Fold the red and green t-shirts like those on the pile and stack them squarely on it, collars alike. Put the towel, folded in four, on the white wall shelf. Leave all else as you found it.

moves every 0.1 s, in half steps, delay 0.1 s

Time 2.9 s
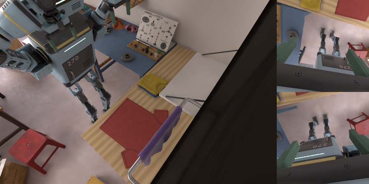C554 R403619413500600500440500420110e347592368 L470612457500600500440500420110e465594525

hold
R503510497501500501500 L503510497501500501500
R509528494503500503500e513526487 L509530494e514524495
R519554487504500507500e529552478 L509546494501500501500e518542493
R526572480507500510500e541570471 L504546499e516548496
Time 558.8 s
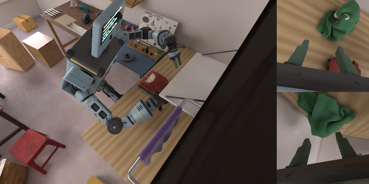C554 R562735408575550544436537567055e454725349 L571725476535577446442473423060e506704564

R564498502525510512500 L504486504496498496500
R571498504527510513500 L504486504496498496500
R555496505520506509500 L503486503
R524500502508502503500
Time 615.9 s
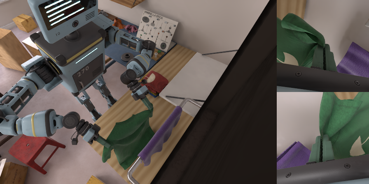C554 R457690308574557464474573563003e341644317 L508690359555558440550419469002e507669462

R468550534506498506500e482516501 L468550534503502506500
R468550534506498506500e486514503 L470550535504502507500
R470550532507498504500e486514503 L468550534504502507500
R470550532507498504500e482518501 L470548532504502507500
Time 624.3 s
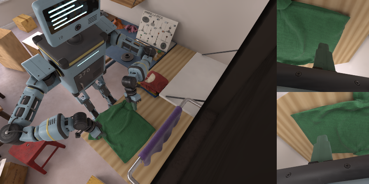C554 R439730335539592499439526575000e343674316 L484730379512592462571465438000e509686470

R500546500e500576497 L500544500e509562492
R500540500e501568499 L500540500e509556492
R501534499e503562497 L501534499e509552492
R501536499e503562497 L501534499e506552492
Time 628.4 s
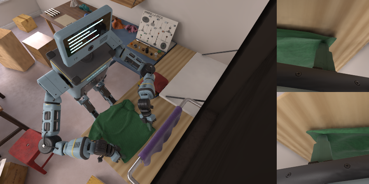C554 R468765311556583496446540574000e360723319 L511764356521583448573452452000e508721462

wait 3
R503502500 L500502500
L500504500
L501504499
R500504500 L500506497
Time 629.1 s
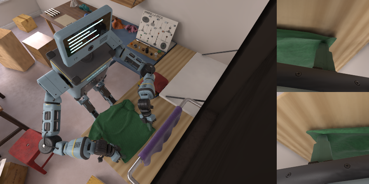C554 R468765311556583496446540574000e361723319 L511764356520583448573452452000e508721462

hold
R504504501 L501504501
R513504504500498500500 L510506510500500503500
R521502510 L518506516499500504500
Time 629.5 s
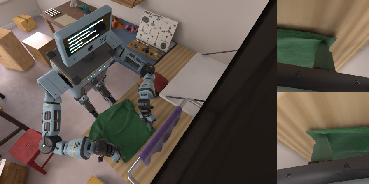C554 R469765312556583496446540574000e361723319 L511764356520583448573452452000e508721462

R524500513499498501500 L521508519499498504500
R522498512497498500500 L522510517
R522496512499496499500 L522510517501496501500
R524496510499496499500 L524510519501496501500
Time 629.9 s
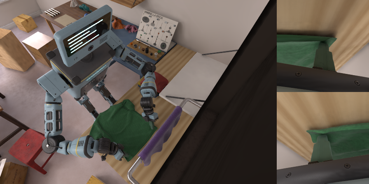C554 R473765314556583496444541572000e365724320 L515764359519582447575453453000e510721466

R523496509 L525512517501496501500
R524500507499498501500 L524512516501496501500
R525502506499498501500 L524512516501496501500
R528504506497496500500 L525512517501496501500
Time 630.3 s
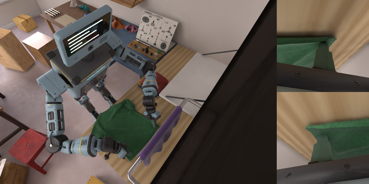C554 R478764316556583496443542571000e370725321 L519764362519582447576453456000e511721469

R528504506497496500500 L525512517503496503500
R528504506497496500500 L524512516503496503500
R528504503 L525512517501496501500
R528504503497498500500 L527512516500496503500
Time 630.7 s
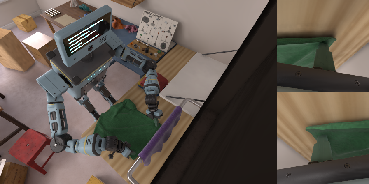C554 R484765318556583496441543568000e376725322 L523764365519582447578454457000e512721471

R528504503497496500500 L525512514
R524502502 L525512512503496503500
R521498499499498501500 L525512509
R520496497 L525510506
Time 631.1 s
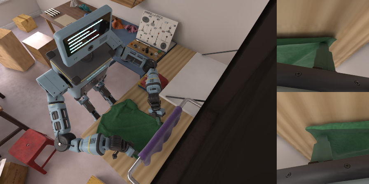C554 R489765318556583496440544566000e381725323 L527764367519582447580456459000e512720474

R518498496 L523510503
R520500495 L523508500
R520500492 L523506497
R521502490 L524504496
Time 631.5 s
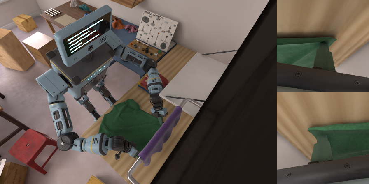C554 R494764317556583496439544566000e386725324 L532764367519583447580456459000e513720473

R523504489 L523504492500498500500
R520504489 L520502492
R513502493 L511502494
hold
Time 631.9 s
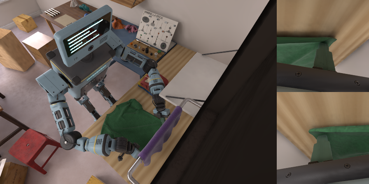C554 R498765315556583496439544566000e390724325 L536764366519583447580456460000e513719471

L503502500
hold
R497492500500498500530 L501498501501500499530
R489458506497494506500 L500482508506504494500
R479424510494490511500 L497468511510508490500
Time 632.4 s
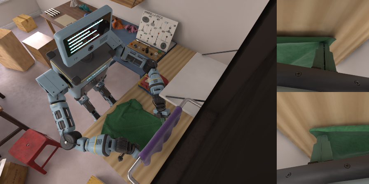C554 R497763315555583496438544565006e391723325 L536764366520583448580456459007e513718471

R467418521494484514500 L498470510513516485500
R460432531494482514500 L501482507514522483500
R453442538494480514500 L504488504516524482500
R446444545493480515500 L504490501516524482500
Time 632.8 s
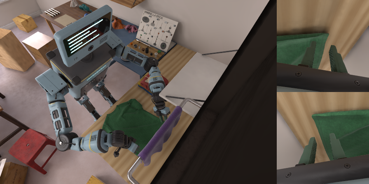C554 R490747320548588498427541555030e389716321 L536759368523586453568452445030e515714471

R440448550494480517500 L504492501514524483500
R439452554496482516500 L503494503514524483500
R440456556494480514500 L503494503516524482500
R441460554493480515520 L503494503516524482520
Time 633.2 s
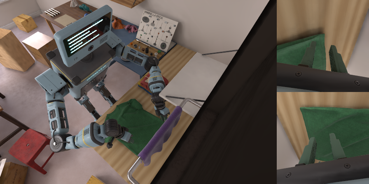C554 R477736331538593499416535542030e385710317 L537757369527587459550451429030e515710469

R444466552496482516500 L503496503514524483500
R450468549497484514500 L503498503514524483500
R457470550497484511500 L504498501516526485500
R461470552498484510500e503464492 L504496501517526486500
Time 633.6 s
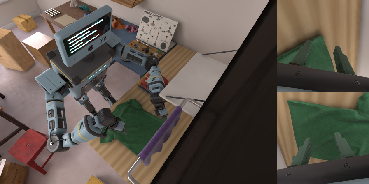C554 R465728342528596499408527529050e383706315 L537756369531588463529454416050e516707467

R465474551500486511500e504454490 L503498503516526487500
R468474551500486511500e507448493 L503496503516526487500
R472476555498486510500e513446496 L503498503516526487500
R474476556498486510500e520452500 L501496501514526486500
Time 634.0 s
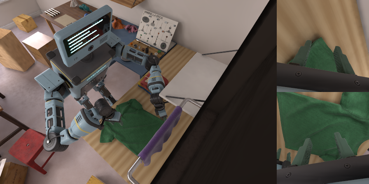C554 R458722353521598501404520518050e385697314 L538755370533589468507463407050e516704465

R475480558500486511500e521454502 L503500503514526486500
R478482558501486510500e525460506 L504498501514526486500
R481486558500486508500e530464510 L503498503517526486500
R484490552498488510500e530462510 L501498501516524487500
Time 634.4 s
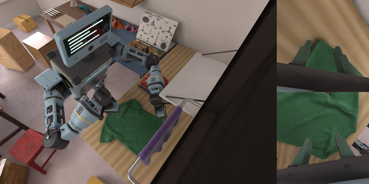C554 R452718365514599502401513508050e389687314 L539755370536588471485474405050e516701464

R491494531e518472507
L500504500503504497500
L501498499
hold
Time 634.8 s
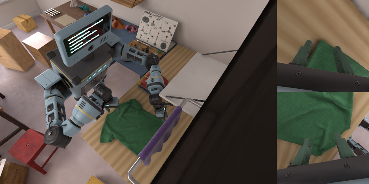C554 R451717371510600501401510504050e393681316 L539755370538588472475481405050e516700463

R501502504500496500510
R508506528501484499500 L499502501503506500500
R514508551501474499500 L499504501504510499500
R515512561500470497500 L501504501504512496500
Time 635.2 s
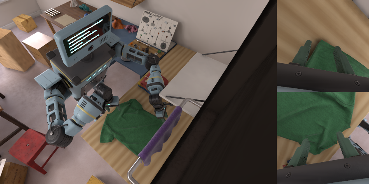C554 R452718375510599503401510496060e395682317 L539755370538588472473482406050e516700463

R518514561501468496500 L501504501504512496500
R519516560503468497500 L500502500506512497500
R519516560501468499500 L500502500506512497500
R521518558500468497500 L500504500504512496500
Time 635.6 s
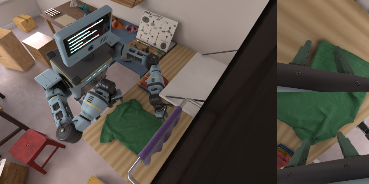C554 R455721388511599506405512473060e405684322 L539756371538588472464486408050e516700463

R522520557501468496500 L500506500503512497505
R523522555503468497500 L500504500506512497500
R525522554500468497500 L501504501506512497500
R526526555500468497500 L501504501506514497500
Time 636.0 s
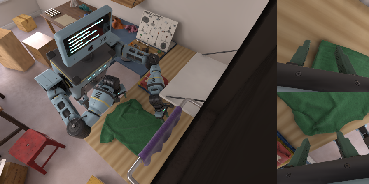C554 R460726400511599510414515450060e415687329 L539757371537588472455491411055e516699463

R528528554500470497500 L501506501507514496500
R528530554500470497500e535510536 L501504501506512494500
R529532553501468496500 L500504500504512496500
R530536554501468496500 L501504501504514496500
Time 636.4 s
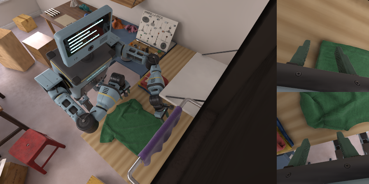C554 R466732412511599512429516432060e423690337 L539758371537588472446496416055e516699463

R528534548500472497500 L501504501506512497500
R517520528500484497500 L501502501504508499500
L500500500501502499500
hold
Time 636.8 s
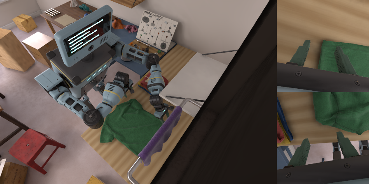C554 R471737421511598514441518421060e429693345 L539758371537589472440500420055e517699463

R499498499500500500500
R504504499499500501505 L500502500
R520520503494500503500 L503504500
R532536505490500504500 L504506499
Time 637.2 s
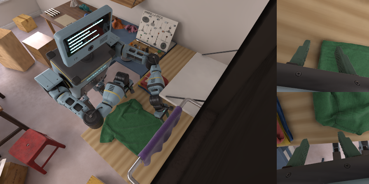C554 R471738420510599513441517421065e429693345 L539759371537588472440500420055e517699463

R535544505487500507500 L504506499
R531548503486500505500 L504506499
R525550503487500504500 L504506499499502499500
R518552502490500504500 L504506499
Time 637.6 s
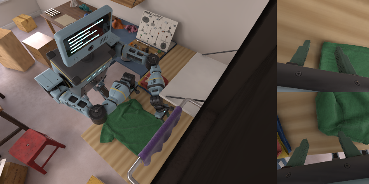C554 R478748421506600504441507420065e434694352 L540760371537588472440500420055e516699463

R516554502491502506500 L504506501
R511550500493500504500 L506506500
R506530500
hold
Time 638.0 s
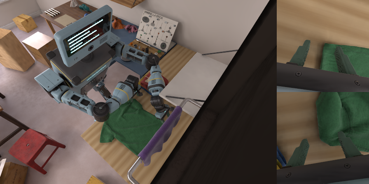C554 R481759422502600498441500420065e436699359 L542761371538588471440500420055e516700463

R500500500
hold
R500502500 L500500500
R500506500 L499504501
R500510500 L499506501
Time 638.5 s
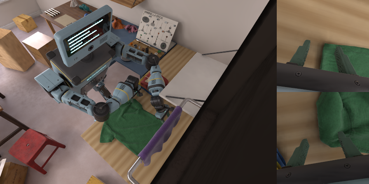C554 R482759422503600498441500420065e437699359 L541761371538588471440500420055e516700463

R500512500 L499508501
R501512501 L499508501
R501512501 L499508501
R500510500 L499508501
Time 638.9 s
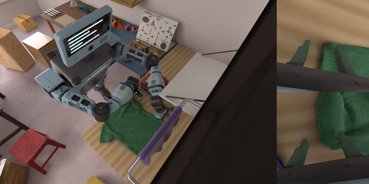C554 R482762422503600498441500420065e436700359 L541763371538588471440500420055e516701463

R501510499 L499508501
R503512500 L499508501
R501512501 L499508501
R500512500 L499508501
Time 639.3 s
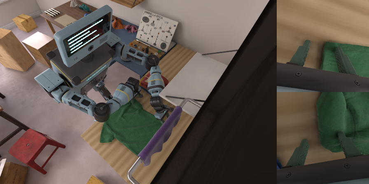C554 R482764422503600498441500420065e436702360 L541765371538588471440500420055e516701463

R500512500 L499508501
R500508500 L499508501
R500498500 L500500500
hold
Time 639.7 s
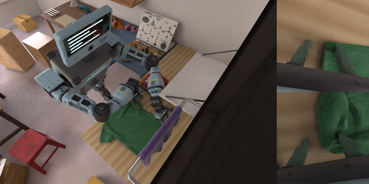C554 R482766422503600498441500420065e436703360 L541765371538588471440499420055e516702463

hold
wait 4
R500502500 L500502500
R500504500 L501504499
R500506500
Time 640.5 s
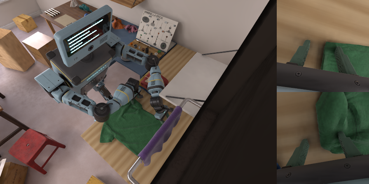C554 R482766422503600498441500420065e436702360 L541765371538588471440499420055e516702463

R501506501
R501506501
R500506500500500500494 L501504499500500500495
R499506499
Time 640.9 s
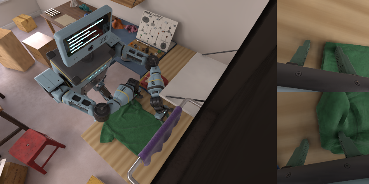C554 R482767422503600498441500420065e436703360 L541765371537588471440499420055e516702463

R499504496501500501493 L500504497503500500493
R497504494 L499506496
R497506494500502500494 L497506497500498500495
R497506494 L497506497
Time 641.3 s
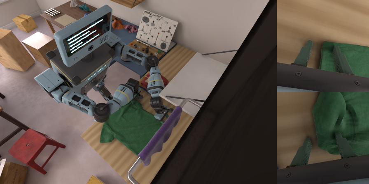C554 R482767421502600498440499420048e436703360 L540765370537588471440500420040e515702462

R497504494501500499494 L497506497500500500495
R496504493 L497506494
R496506493501500501495 L499506496503500500495
R497506494 L497506497
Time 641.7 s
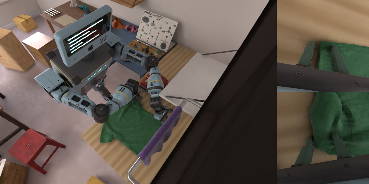C554 R481767420503600498440500420036e435703358 L540765369538588471440499420030e515702461

R497504494500500500490 L497506497501500501495
R496506493500500500490 L496506496500500500500
R496506496500500500496 L499506496500500500492
R494504494 L497506494
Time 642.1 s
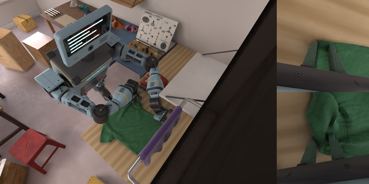C554 R480767419502600497440499420022e435703357 L539765369538588471440499420018e515702460

R497506494500500500493 L499506496503500500497
R496506493 L497506497
R496506493501500501495 L497506497500500500495
R496506493 L499506496
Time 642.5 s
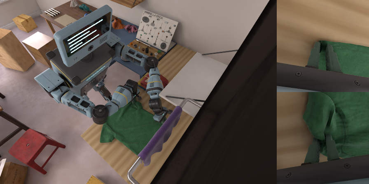C554 R479767418503600497440499420011e435703356 L538765368538588472440500420008e514702459

R497504494500500500496 L499506496500500500497
R496506493 L497506494
R497506494 L497508497
R496504493 L496506496501500501500
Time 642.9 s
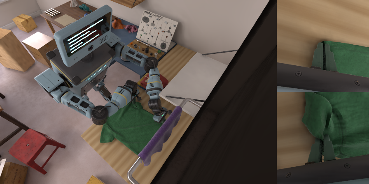C554 R479767417503600498440500420006e434703355 L538765367538588471440500420002e514702459

R496506493 L496506496
hold
R499506496 L499508499
hold
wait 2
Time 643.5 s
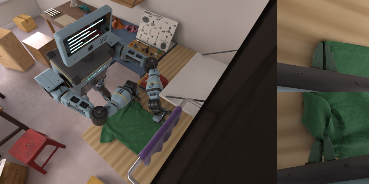C554 R478767417503600498440500420006e433703354 L537765366538588472440500420002e514702458

R497488494506500497500 L497496497504500499500
R494470491510502493500 L497484494507500496500
R493462487511502492500 L497476491509500494500
R490462487511502492500 L494476491509500494500
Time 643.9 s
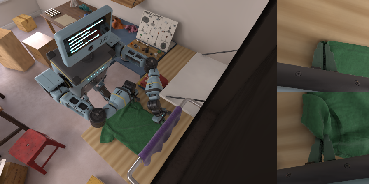C554 R477763415506600502440506420005e432702351 L537763366540588475440504420002e513701456

R487464484513502493500 L492478489507500493500
R483466477513502493500 L490480487507500493500
R479472473511502492500 L489482483509500494500
R478476471511502492500 L487482481509500494500
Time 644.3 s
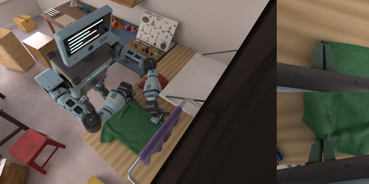C554 R474755411512599511439516422005e426700342 L535759363544588480440511421002e511698451

R476480470511502492500 L485488479509500494500
R474484467511500492500 L485490479509500494500
R474490467513500493500 L485494479509500494500
R475496466513502493500 L485496479507500493500
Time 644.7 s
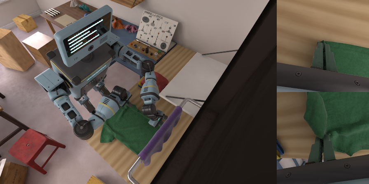C554 R469751405518596520440527425005e416700331 L532756359547587485441519422002e507696444

R475502466511502492500 L485502479507500493500
R474506467511502492500 L485504479509500494500
R475510469511502492500 L483508480509500494500
R476514470511502492500 L485510481509500494500
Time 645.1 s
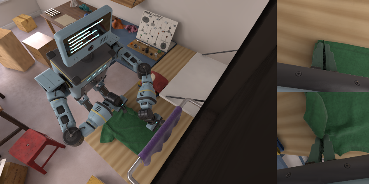C554 R463751397525593528441537429005e403703323 L529756354551585491442526423002e501696436

R479520473511502492500 L489512483509500494500
R480524477511502492500 L490514484507500493500
R483526480513500493500 L492518489507500493500
R487528484513500493500 L492520491509500494500
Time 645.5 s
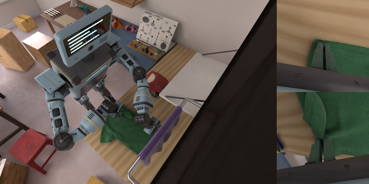C554 R459756392531588536443547433005e389707318 L526759350555583496443534425002e493697429

R492530489511502492500 L494520494509500494500
R494530494510502493500 L497518494507500493500
R497520497507502496500 L499512499504500496500
hold
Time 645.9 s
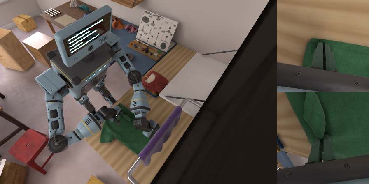C554 R457762390536583543445556438005e379712316 L525763349559581500445540427002e485700424

hold
hold
hold
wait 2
R499498501 L497494494497500503500
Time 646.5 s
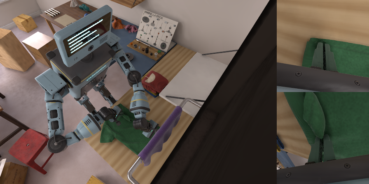C554 R457762390536583543445556439005e378713316 L525763349559581501445540427002e484701424

R497498500 L492490489494500503500
R499498499 L492492486493500504500
L492498486493500504500
L493502487496500504500
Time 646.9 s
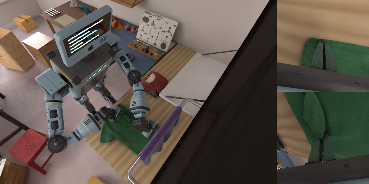C554 R457762390536583543445556439005e378712316 L524762347557582498444537426002e484700424

R500500500500500500507 L493506490499500501510
R501498501 L496504496
R504496504500500500516 L500500500500500500519
R506496506 L507496507
